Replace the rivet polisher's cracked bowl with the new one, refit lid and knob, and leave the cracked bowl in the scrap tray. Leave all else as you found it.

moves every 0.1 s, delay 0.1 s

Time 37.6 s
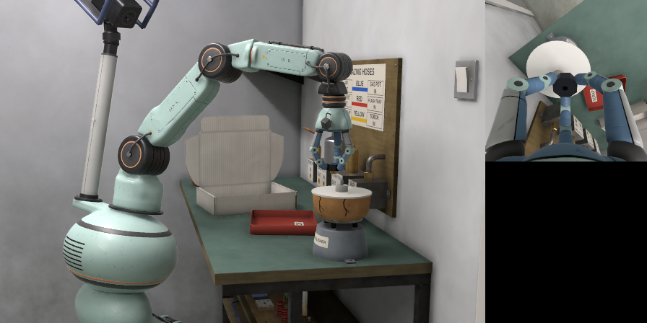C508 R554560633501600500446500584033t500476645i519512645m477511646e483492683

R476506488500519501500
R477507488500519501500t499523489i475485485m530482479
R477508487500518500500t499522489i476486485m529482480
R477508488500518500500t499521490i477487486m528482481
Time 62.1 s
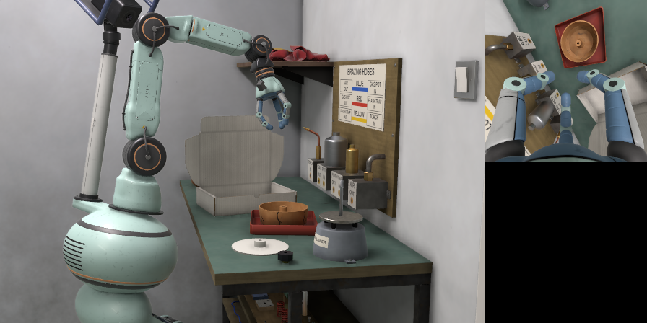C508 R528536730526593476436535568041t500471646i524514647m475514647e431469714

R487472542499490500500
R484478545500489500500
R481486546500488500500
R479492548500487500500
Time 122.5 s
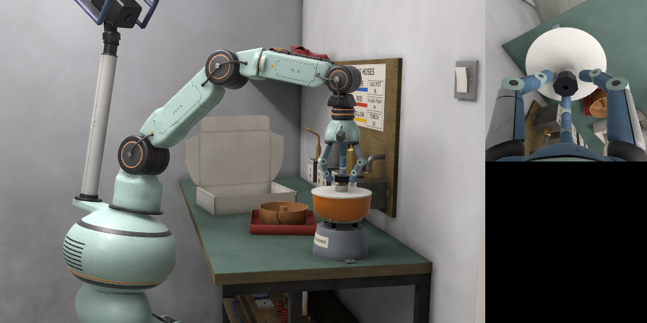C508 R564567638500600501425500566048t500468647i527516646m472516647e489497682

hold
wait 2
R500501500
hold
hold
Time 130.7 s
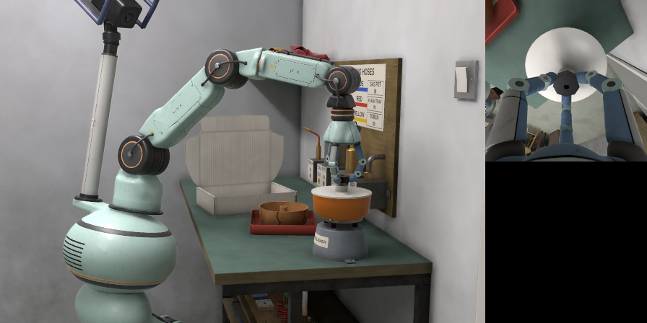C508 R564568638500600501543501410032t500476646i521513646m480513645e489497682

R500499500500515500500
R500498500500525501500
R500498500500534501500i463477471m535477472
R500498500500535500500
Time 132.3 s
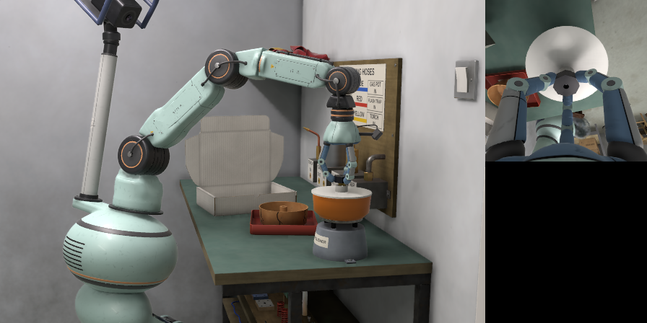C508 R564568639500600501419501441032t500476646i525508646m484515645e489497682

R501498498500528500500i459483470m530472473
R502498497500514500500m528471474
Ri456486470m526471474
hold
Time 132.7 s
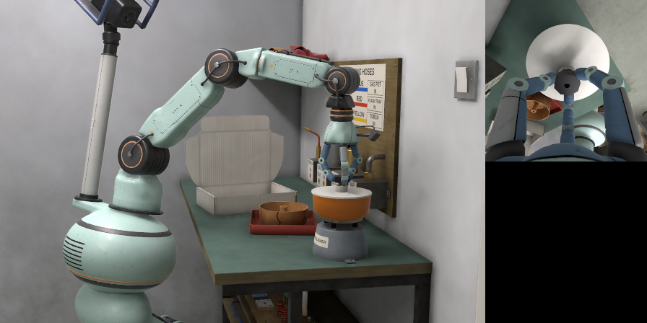C508 R564568639500600501411500455033t500476645i526508646m485515645e489497683

hold
Rt500517492i476490488m516484489
Rt500499500i499500500m501500500
Rt500498500i501501500m498501500
Rt500496500i503502500m496501500
Rt500491500i508507500m489503500
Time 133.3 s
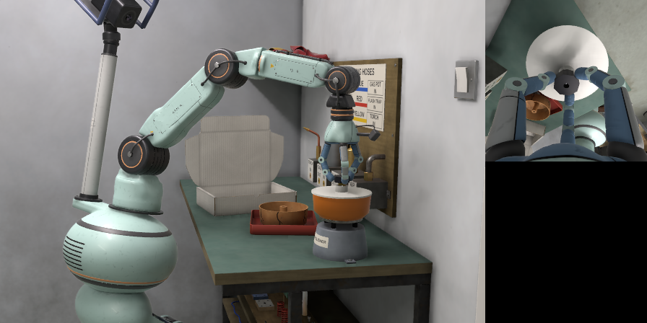C508 R564567638500600500410500457042t500471646i529509646m480518646e489497682

Rt500489500i505508501m487503500
Rt500493500i502507500m488502500
Ri500504500m494500500
Ri500503500
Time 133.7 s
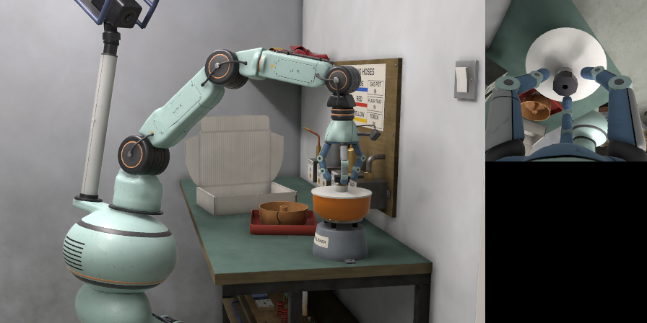C508 R564567638500600501410500457058t500462646i532517646m468520646e490497682

hold
hold
R500495500t500490500i509506500m491505500
R499489500
R498485501
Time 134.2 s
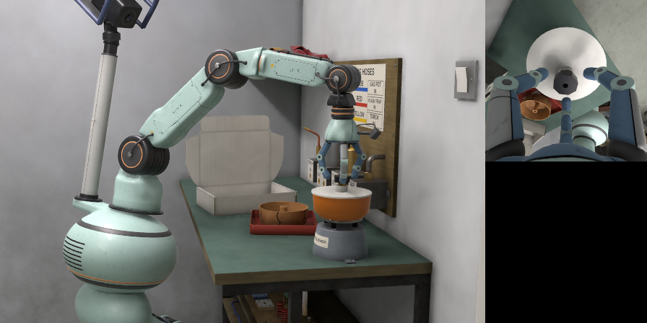C508 R564565638500600501410500457073t500455646i538522646m462523646e489497682

R495482502499500498500
R486481506497500494500
R476479511495500490500
R468479515494501487500
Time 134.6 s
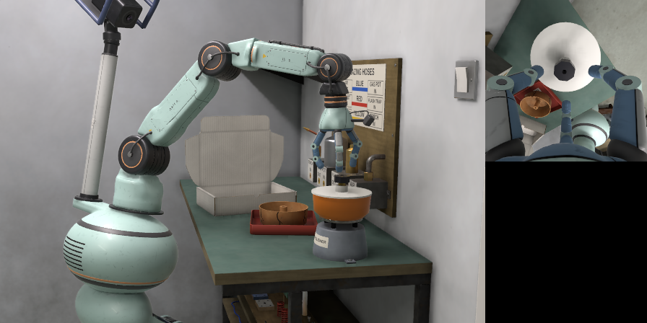C508 R559557641509600496410506457079t500453646i541524646m459524646e479487689

R465481517493501486500
R465482517493500486500
R464484517493500486500
R467487515494500488500
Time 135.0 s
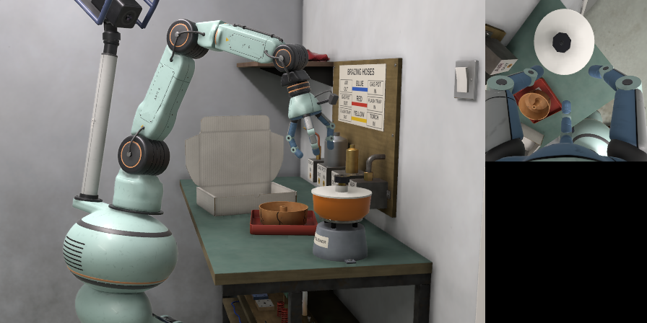C508 R542548649533593485414523456079t500453646i541524646m459524646e455473706

R473490513495500490500
R481493509496500493500
R488496505498500496500
R495498502500500498500
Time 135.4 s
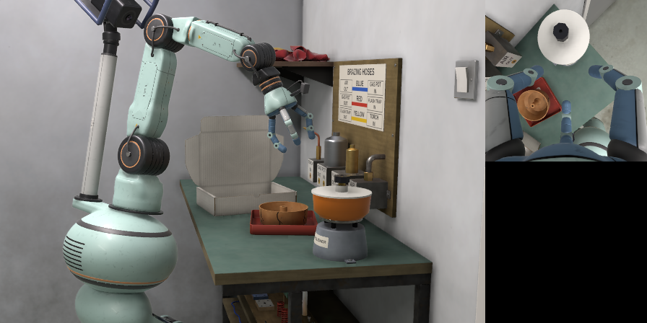C508 R535545652542588480416530454079t500453646i541524646m459524646e441470716

hold
hold
hold
hold
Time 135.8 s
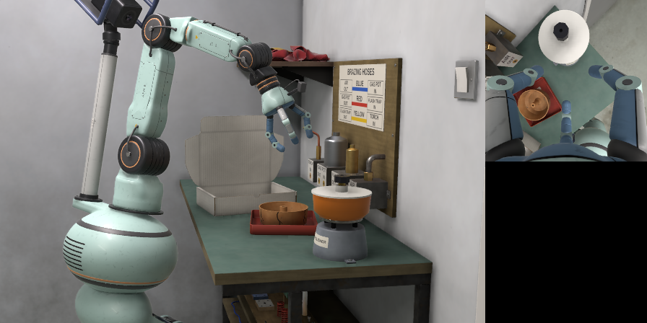C508 R535545652542588480416530454079t500453646i541524646m459524646e441470716

hold
hold
hold
hold
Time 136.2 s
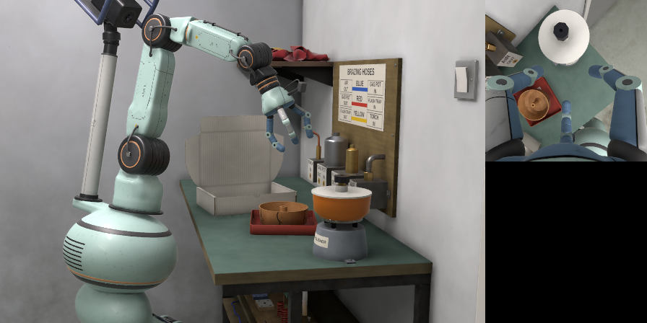C508 R535545652542588480416530454079t500453646i541524646m459524646e441470716

hold
hold
hold
hold
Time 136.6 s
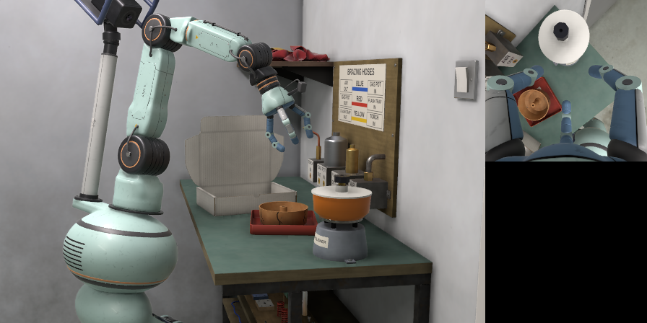C508 R535545652542588481416530454079t500453646i541524646m459524646e441470716

done
